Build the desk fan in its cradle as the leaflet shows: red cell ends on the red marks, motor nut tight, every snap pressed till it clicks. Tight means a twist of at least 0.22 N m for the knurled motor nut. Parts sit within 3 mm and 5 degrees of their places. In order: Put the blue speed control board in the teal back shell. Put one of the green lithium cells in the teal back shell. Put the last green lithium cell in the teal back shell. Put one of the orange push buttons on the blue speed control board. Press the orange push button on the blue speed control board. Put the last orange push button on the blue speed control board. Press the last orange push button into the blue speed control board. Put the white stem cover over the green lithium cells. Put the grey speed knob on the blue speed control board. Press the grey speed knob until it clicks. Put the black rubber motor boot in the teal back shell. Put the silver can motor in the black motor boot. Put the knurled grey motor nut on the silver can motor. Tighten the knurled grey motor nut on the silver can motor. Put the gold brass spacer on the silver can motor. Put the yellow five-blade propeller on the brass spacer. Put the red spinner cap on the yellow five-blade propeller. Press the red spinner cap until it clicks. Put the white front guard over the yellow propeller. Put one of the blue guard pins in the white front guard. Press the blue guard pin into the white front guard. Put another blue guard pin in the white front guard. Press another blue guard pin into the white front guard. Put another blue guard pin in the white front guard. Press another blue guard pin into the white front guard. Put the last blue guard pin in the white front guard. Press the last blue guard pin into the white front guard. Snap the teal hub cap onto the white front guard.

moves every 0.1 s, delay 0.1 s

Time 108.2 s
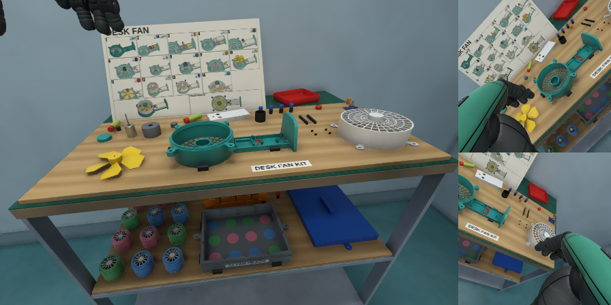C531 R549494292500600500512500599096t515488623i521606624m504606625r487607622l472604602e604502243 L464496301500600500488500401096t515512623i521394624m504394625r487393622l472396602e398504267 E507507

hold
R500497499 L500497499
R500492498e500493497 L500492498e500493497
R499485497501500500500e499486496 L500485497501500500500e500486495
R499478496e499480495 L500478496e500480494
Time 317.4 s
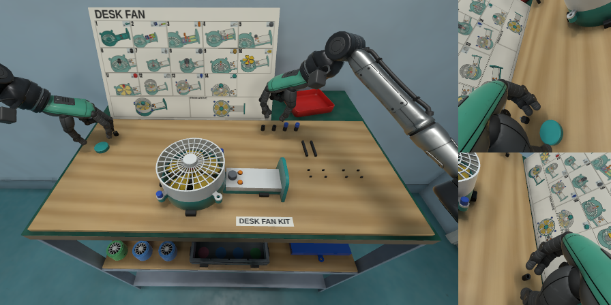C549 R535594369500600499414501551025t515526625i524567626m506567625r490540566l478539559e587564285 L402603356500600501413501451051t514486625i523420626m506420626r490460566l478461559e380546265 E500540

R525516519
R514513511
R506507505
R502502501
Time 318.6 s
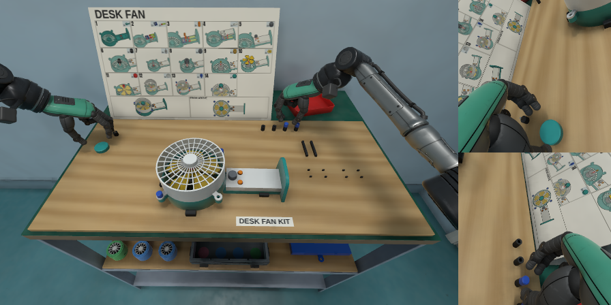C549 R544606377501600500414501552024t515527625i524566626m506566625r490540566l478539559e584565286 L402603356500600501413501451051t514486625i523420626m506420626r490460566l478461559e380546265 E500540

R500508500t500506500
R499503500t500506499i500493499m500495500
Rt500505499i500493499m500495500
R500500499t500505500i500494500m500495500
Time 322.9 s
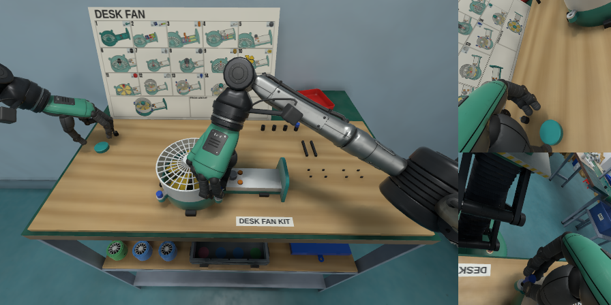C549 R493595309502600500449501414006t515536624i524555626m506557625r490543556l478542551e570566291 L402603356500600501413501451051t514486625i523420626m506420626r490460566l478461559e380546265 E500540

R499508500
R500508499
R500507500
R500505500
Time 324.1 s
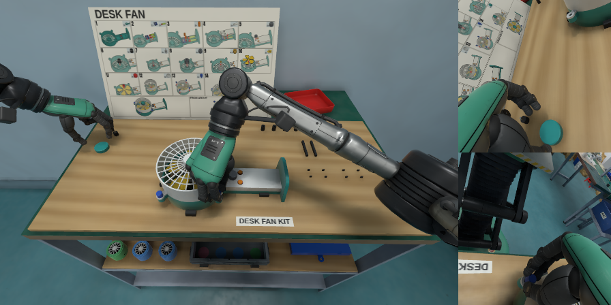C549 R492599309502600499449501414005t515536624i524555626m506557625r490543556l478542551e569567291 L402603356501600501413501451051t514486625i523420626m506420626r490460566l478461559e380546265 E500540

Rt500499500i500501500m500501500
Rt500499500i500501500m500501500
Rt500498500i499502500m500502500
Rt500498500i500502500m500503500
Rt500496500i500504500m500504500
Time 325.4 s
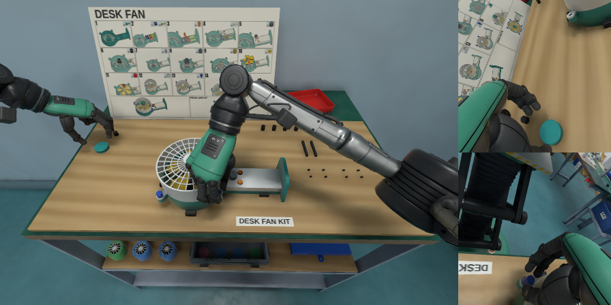C549 R493597309503600500449501414017t515531625i524562626m506563625r490539563l479539557e569566291 L402603356501600501413501451051t514486625i523420626m506420626r490460566l478461559e380546265 E500540

R496492493500500501500r500501502
R493497488501501502500l501500501
R494503490
R497505496
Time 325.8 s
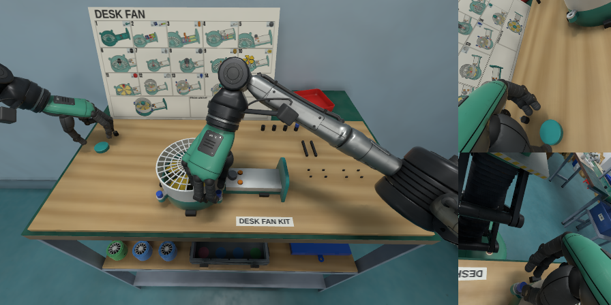C549 R491594306501600500448501415017t515531625i524562626m506563625r490540566l479539559e570567291 L402603356501600501413501451051t514486625i523420626m506420626r490460566l478461559e380546265 E500540

R500507499
R500509500
R501512500
R501515500
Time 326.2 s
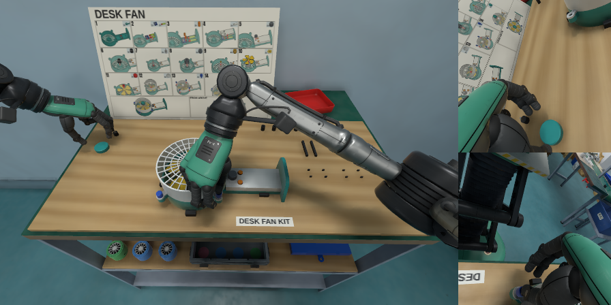C549 R490596306501600501448501415016t515531624i524562626m506563625r490540566l479539560e570568291 L402603357500600501413501451051t514486625i523420626m506420626r490460566l478461559e380546265 E500540

R501514500
hold
hold
R501496500
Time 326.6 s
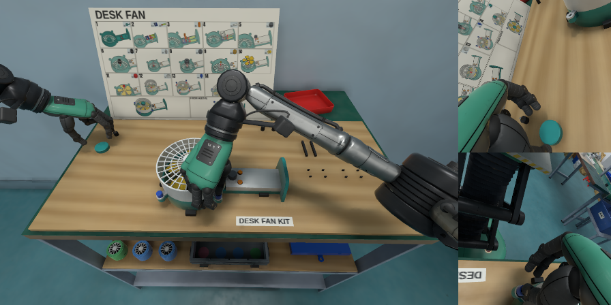C549 R490598306501600502448502415015t515532624i524562626m506563625r490540566l479539560e570568291 L402603357500600501413501451051t514486625i523420626m506420626r490460566l478461559e380546265 E500540

R501482501t500495501i500503500m500503500
R504465505499502501500t500494501i500504500m500504500e502485507
R510458510499506500500t500496500e506480507
R521467522500513500500m500502500
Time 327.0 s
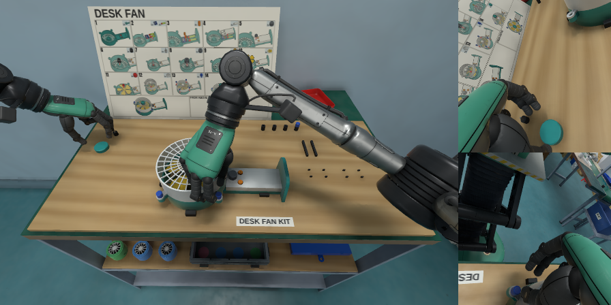C549 R492587307501600500445501416024t515527625i524566626m506566625r490540566l479539560e571563292 L402603356501600501413501451051t514486625i523420626m506420626r490460566l478461559e380545264 E500540

R531482534500520500500
R537495542499524500500
R539501544499524500500
R538505543500524500500
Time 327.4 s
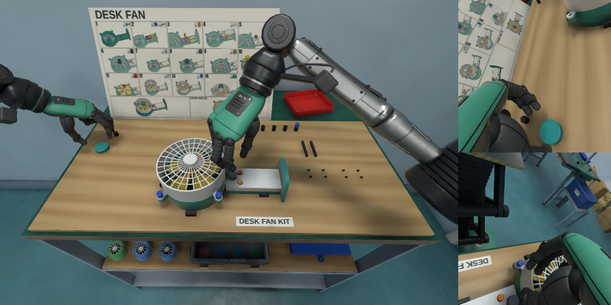C549 R506582323501600499422500437025t515527624i524566626m506567625r490540566l479539560e580561290 L402603356501600501413501451051t514486625i523420626m506420626r490460566l478461559e380546265 E500540

R538507542501524500500
R538508542501524500500
R538509542501524500500
R537510542501524499500e513495495
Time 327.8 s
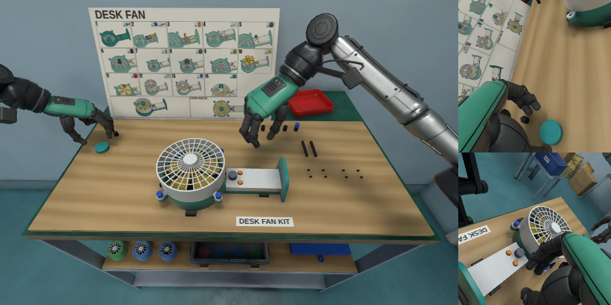C549 R521586340500600500406500466025t515527624i524566626m506567625r490540566l479539560e588560287 L402603357501600501413501451051t514486625i523420626m506420626r490460566l478461559e380546265 E500540

R537511542500524499500e510494497
R537511543500524500500
R537512542501524500500
R537513542501524499500
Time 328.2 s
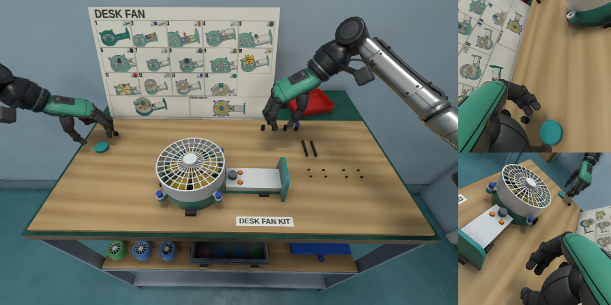C549 R537590357500600499400500500025t515527624i524566626m506567625r490540566l479539560e590558286 L402603356500600501413501451051t514486625i523420626m506420626r490460566l478461559e380545264 E500540

R536513541501524499500
R533514539501522500500
R529515534501519500500
R520515524501513499500
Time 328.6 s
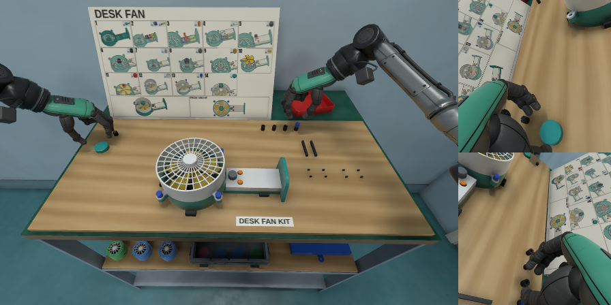C549 R551596373500600499405500530025t515527624i524566626m506567625r490540566l479539560e588556288 L402603356500600501413501451051t514486625i523420626m506420626r490460566l478461559e380545264 E500540

R510514514501508499500
R503509506
hold
hold
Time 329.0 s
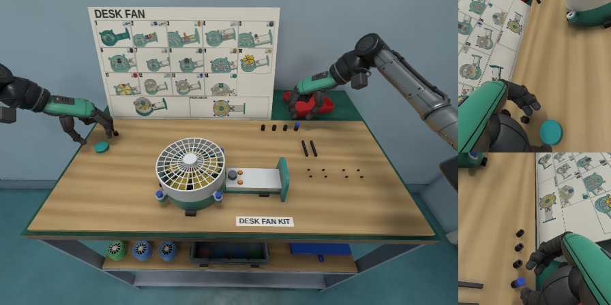C549 R554600376501600499407501537025t515527624i524566626m506567625r490540566l479539560e586556289 L402603356500600501413501451051t514486625i523420626m506420626r490460566l478461559e380545264 E500540

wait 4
R499500500
hold
hold
hold
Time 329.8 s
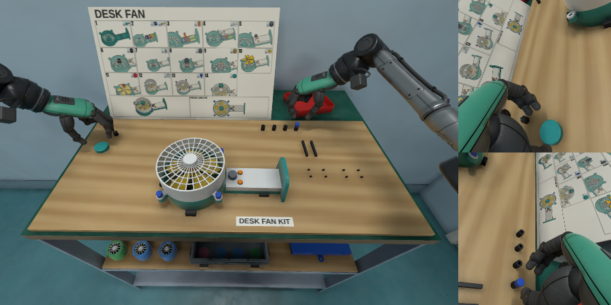C549 R553600376501600500407501537025t515527624i524566626m506567625r490540566l479539560e586557289 L402603356501600501413501451051t514486625i523420626m506420626r490460566l478461559e380545264 E500540

R500506499
R500512499
R500518499
R500518500t500504500i500495500m500497500
R500514500t500506500i500493500m500495500
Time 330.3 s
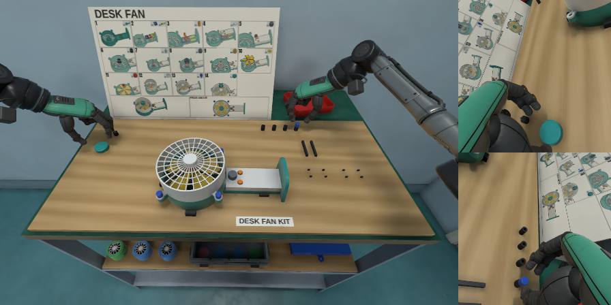C549 R553605376501600499407501537025t515527624i524566626m506567625r490540566l479539560e585559289 L402603356500600501413501451051t514486625i523420626m506420626r490460566l478461559e380546264 E500540

R500508500i500493499m500495500
R500503500t500505500i500492499m500494500
Rt500505500i500494500m500494500
Rt500505500i500495500m500494500
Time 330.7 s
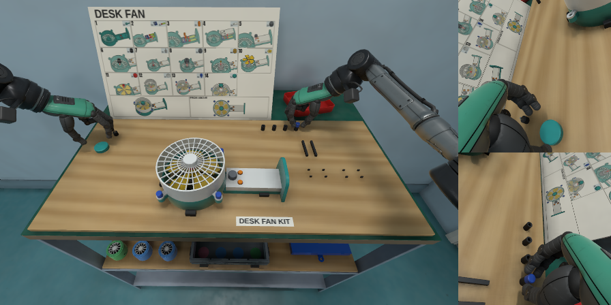C549 R553608376501600499407501537010t515533625i524557625m506560626r490540566l479539560e585560289 L402603356500600501413501451051t514486625i523420626m506420626r490460566l478461559e380546264 E500540

Rt500501500i500500499m500494500
Rt500503499i499497499m500498499
Rt501508498i499495499m500497498r500500499l500501499
Rt501508497i499495499r500500497l500500497
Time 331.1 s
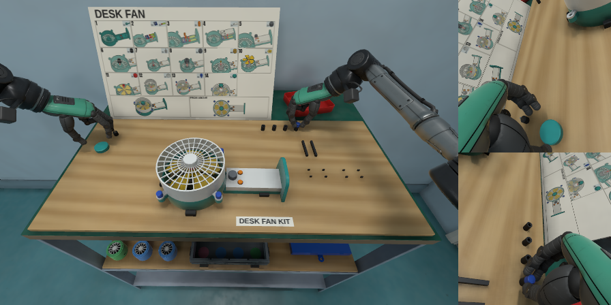C549 R553608376501600500407501537007t515534625i524555626m507557626r490540566l479539560e585560289 L402603356501600501413501451051t514486625i523420626m506420626r490460566l478461559e380546264 E500540

hold
R500499500t501507498r500500497l501500497
R500492500r500500497
R498483499500499500500l501501498
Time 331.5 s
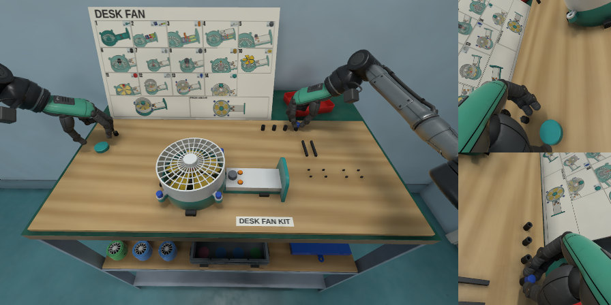C549 R553608376501600499407501537006t515535624i524555626m507557626r490540562l479539556e585559289 L402603356501600501413501451051t514486625i523420626m506420626r490460566l478461559e380546264 E500540

R487476494500496500500t501508498m499497498r500501497l500501498e505492500
R472473489500492500500
R459474485500489500500l500501498
R453478483500488500500r500501498
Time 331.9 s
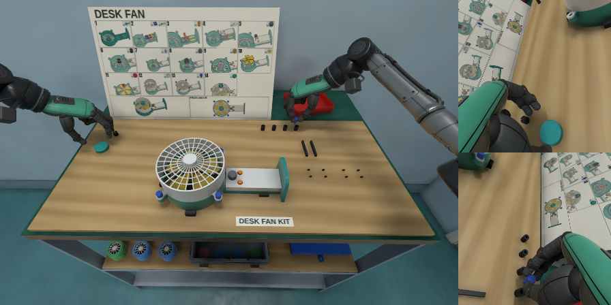C549 R544598373501600500404501528006t514535624i524555626m506557625r490541559l479540554e585557289 L402603356500600501413501451051t514486625i523420626m506420626r490460566l478461559e380545265 E500540

R450482482500487500500 L500500500
R450483482500486501500
R450484481499486501500t502508498r499501499l500500499
R450484481499486500500i499495498
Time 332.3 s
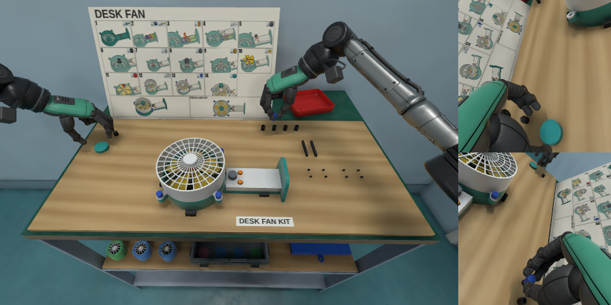C549 R526592367501600500401501512006t514535624i524555626m506557625r490542558l479541553e579557292 L402603356500600501413501451051t514486625i523420626m506420626r490460566l478461559e380546265 E500540

R449485481500486500500t501509497e478493510
R449486481500487500500r500501499l500501499
R449487482500487501500
R449488481500486501500m500496498
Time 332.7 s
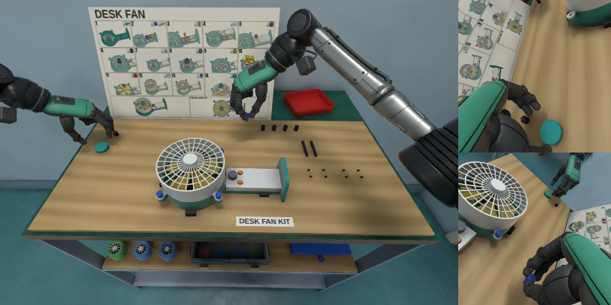C549 R505586359501600500400501493005t514536624i524555626m506557625r490543557l478542551e569554296 L402603357500600501413501451051t514486625i523420626m506420626r490460566l478461559e380546265 E500540

R449489481500486500500
R448490481500486500500
R448492481500486500500
R448495481500486500500
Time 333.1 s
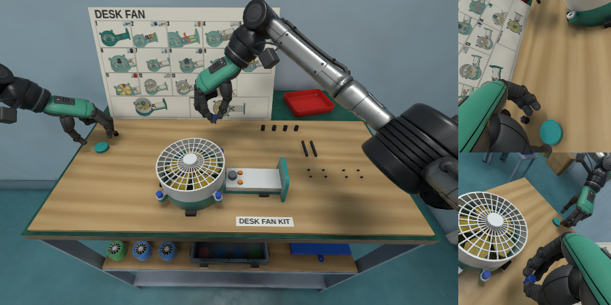C549 R484582352501600500404501473005t514536624i524554625m506557625r490543556l478542551e554551299 L402603356500600501413501451051t514486625i523420626m506420626r490460566l478461559e380546265 E500540

R448501481500486500500e458485501
R451509481500487501500e460483500
R464522486500491501500e472488498
R478531492500494501500e481497497
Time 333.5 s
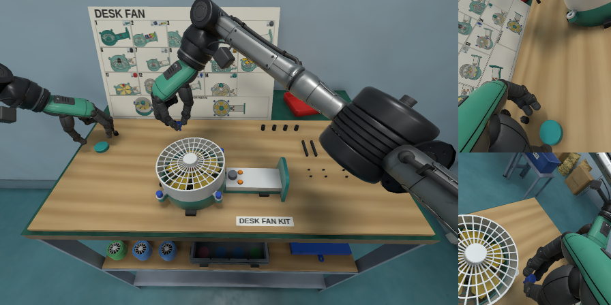C549 R464583344501600500411501455005t514536624i524554625m506557625r490543556l478542551e538545298 L402603356500600501413501451051t514486625i523420626m506420626r490460566l478461559e381545264 E500540

R491531497e491502498
R497522499t503509498m500496499r500500499e498503499
R501510501e502501500
R501504500
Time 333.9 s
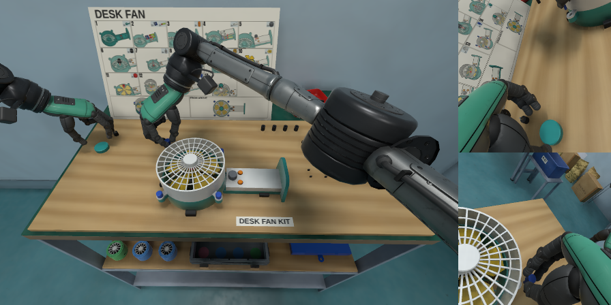C549 R460594343501600500412500452005t514536624i524555625m506557625r490543556l478542551e536546298 L402603357500600501413501451051t514486625i523420626m506420626r490460566l478461559e380546264 E500540

hold
hold
hold
R502502499500500499500
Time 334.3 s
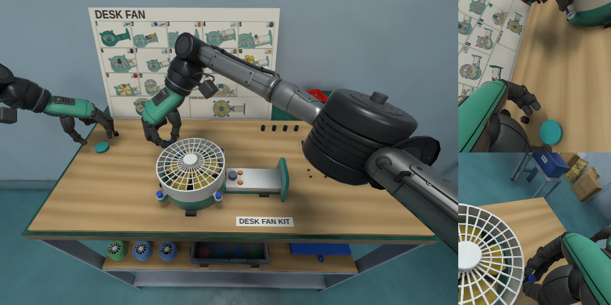C549 R460595343500600500412500452005t515536625i524555626m506557626r490543556l478542551e536546298 L402603357501600501413501451051t514486625i523420626m506420626r490460566l478461559e380546265 E500540

R503504498499500498500
R502506498e500498501
R500507499e499497501
R500507500e500498500
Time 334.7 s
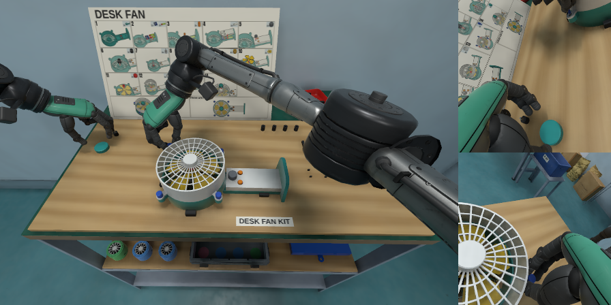C549 R461597342502600499412501452005t515536625i524555626m506557626r490543556l478542551e536546298 L402603356501600501413501451051t514486625i523420626m506420626r490460566l478461559e380546265 E500540

R500506500e499500500
R501505500e500499500
R501505500e500499500
Re500499500
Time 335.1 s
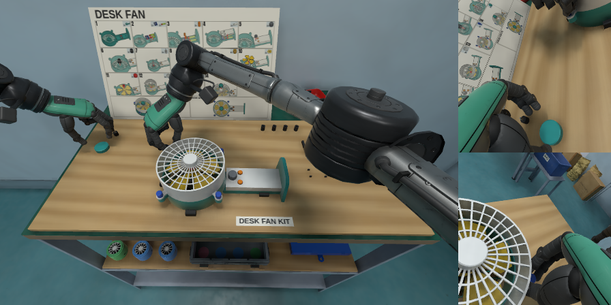C549 R461599343502600499412501452005t515536625i524555625m506557625r490543556l478542551e536545298 L402603357500600501413501451051t514486625i523420626m506420626r490460566l478461559e380546265 E500540

hold
hold
hold
Rt501506498i499496499m500497499
Rt500502500i500499500m500499500
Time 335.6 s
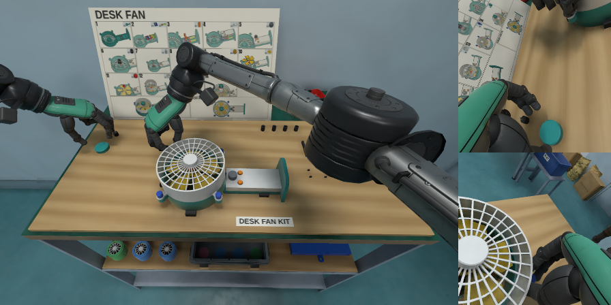C549 R461599343502600499412501452005t515536625i524555626m506557625r490543556l478542551e536545298 L402603357501600501413501451051t514486625i523420626m506420626r490460566l478461559e380546265 E500540

Rt500499500i500501500m500501500
Rt500499500m500501500
Rt500498500i500502500m500502500
Rt500498500i500503500m500503500
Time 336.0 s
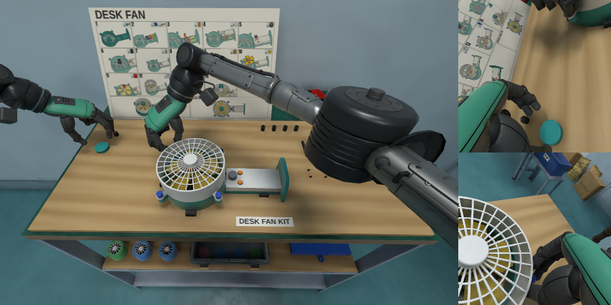C549 R461599343502600499412501452009t515534625i525556626m506558626r490543556l478542551e536545298 L402603357501600501413501451051t514486625i523420626m506420626r490460566l478461559e380546265 E500540

Rt500496500i500507500m500505500r500499501l500499501
Rt500498500r500499502l500500503
Ri499503500m500502500r500498506l500499504
Rr500499504l501497504
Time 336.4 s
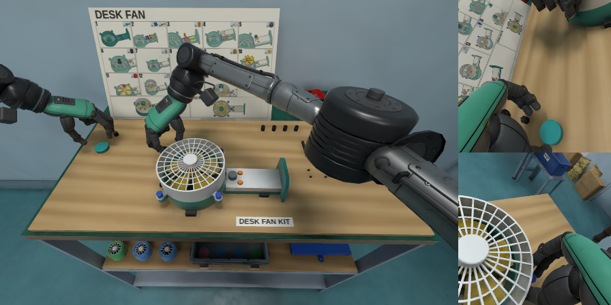C549 R461600343502600499412501452017t515531625i524563626m506563626r490541558l478541554e536545298 L402603357501600501413501451051t514486625i523420626m506420626r490460566l478461559e380546265 E500540

R500499499l501498505
R500495499r500500502l500500503
R500490500l500500503
R500486500r500500502
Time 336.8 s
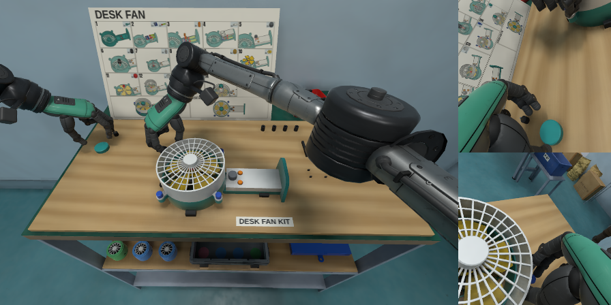C549 R461598343502600499412501452017t515531625i524562626m506563626r490541562l478540558e536545298 L402603357501600501413501451051t514486625i523420626m506420626r490460566l478461559e380546265 E500540

R499487499r500500502
R493492495r500500502l501500501
R487497492501501501500r500500502
R489502494r500500502
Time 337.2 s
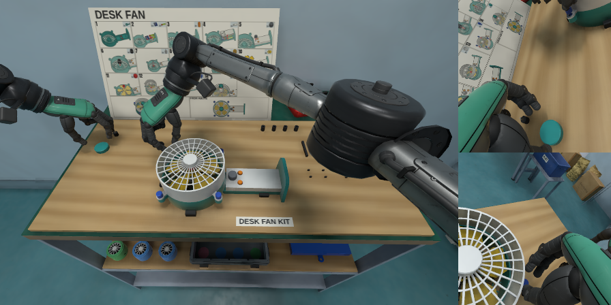C549 R458594341501600499412501452017t515531625i524562626m506563626r490541565l479539560e536543298 L402603357500600501413501451051t514486625i523420626m506420626r490460566l478461559e380546265 E500540

R496505498
R500508500
R501509500
R501512500
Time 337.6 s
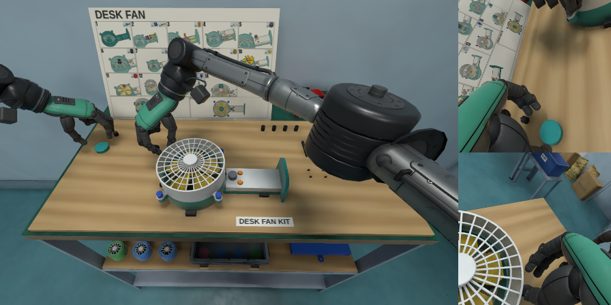C549 R457596341501600500412501453016t515531625i524562626m506563626r490541566l479539560e536545298 L402603357500600501413501451051t514486625i523420626m506420626r490460566l478461559e380546265 E500540

R501515501
R501515501
Rt500499500
hold
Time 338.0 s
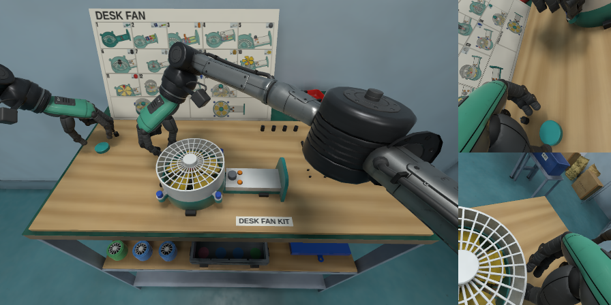C548 R457598341501600501412502453015t515533624i524562626m506563626r490541566l479539560e535545298 L402603357500600501413501451051t514486625i523420626m506420626r490460566l478461559e380546265 E500540

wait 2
Rt500497501 L499506502
L499513502
L500519501
Rt501496502 L500520501t501496500i500503500m500504500
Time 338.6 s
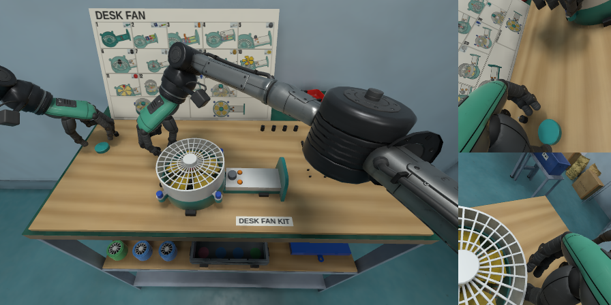C548 R457598341501600501412502453015t515533624i524562626m506563626r490541566l479539560e535545298 L402606357501600501413501451051t514486625i523420626m506420626r490460566l478461559e381547266 E500540

L499515501t501494500i500505500m500506500
L499509501t500494500i500505500m500506500
Lt500495500i500506500m500506500
Rt501495502 L500502502t500496500i500506500m500506500
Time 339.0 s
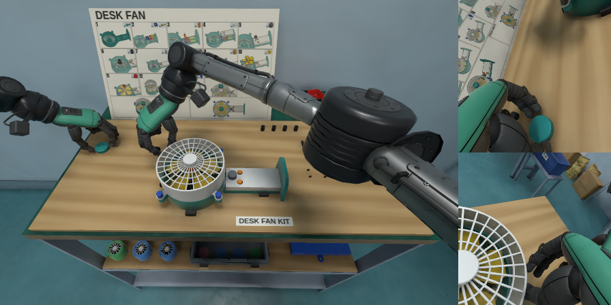C549 R457598341501600501412502453015t515533624i524562626m506563626r490541566l479539560e535545298 L402611357501600501413501451040t515480625i523425626m506426626r490460566l478461559e382549266 E500540

Lt500496500i500506500m500506500
Rt501495501 Lt500500499i500506499m500501499
Rt501494501 L499501501t500492498m500505498
Lt502476494i499510497m500511496r500500498l501500498
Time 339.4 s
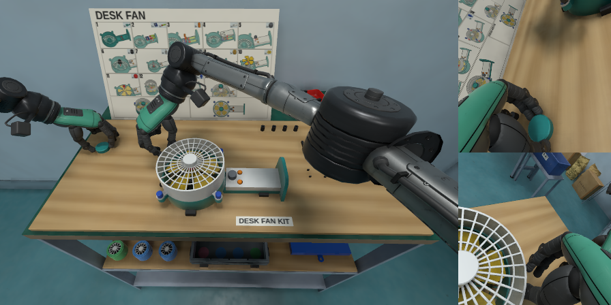C548 R457598341501600501412502453015t515533624i524562626m506563626r490541566l479539560e535545298 L402611357500600501413501451035t515480625i524431626m506430626r490460566l478461559e382549266 E500540

Lt504462487i498516495m499517494r500500497
Lt505460484i498519494m499519492r500500497l501500497
Li497520494r500500497
Rt500494502 L500501502m500520492r500500497l501500498
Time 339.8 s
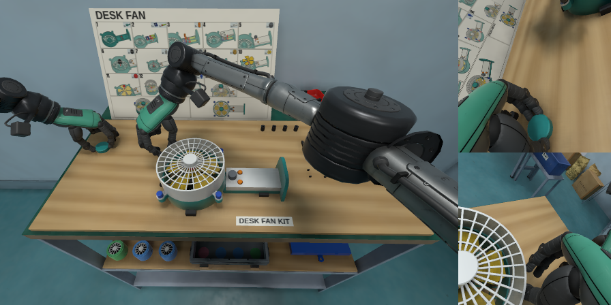C549 R457598341501600501412502453016t515532624i524562626m506563626r490541566l479539560e535545298 L402611357500600501413501451030t515476624i524431625m506431625r490460563l479461557e382549266 E500540

L500501503t504462485r500500497l500500498
Lr500500497l500500498
Rt500493501
L499501501i498521493r500499497l500499498
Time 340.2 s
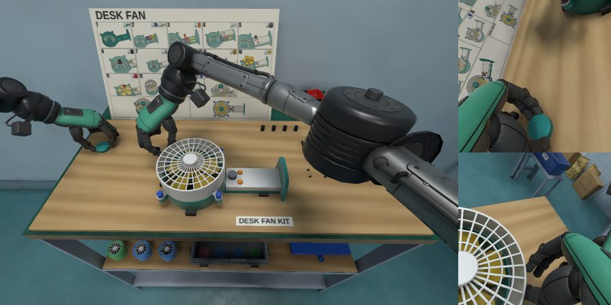C548 R457598341501600501412502453016t515532625i524562626m506563626r490541566l479539560e535545298 L402612357500600501413501451031t516476624i524431626m507431625r490460559l479461554e382549267 E500540

hold
R502503501 L501497500
R502489501 L504489499r500499499l500499499
R502471502t501487501i500506500m500505500e507484503 L513479496
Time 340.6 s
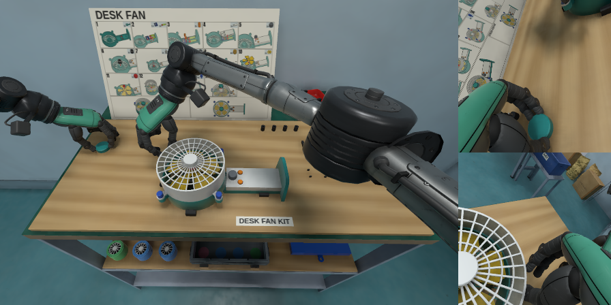C549 R457597340502600500412502453020t515527625i524562626m506563626r490541566l479539560e536545298 L402610357500600501413501451031t516476624i525431625m507431625r490459557l478460552e381548265 E500540

R501453500t500494500i500507500m500506500e505475504 L528472489
R510450498500504501500t500499499e521474506 L540470482r500499499l500499499
R526457497500512500500t500503499 L547472479
R544471497500521500500 L550475478
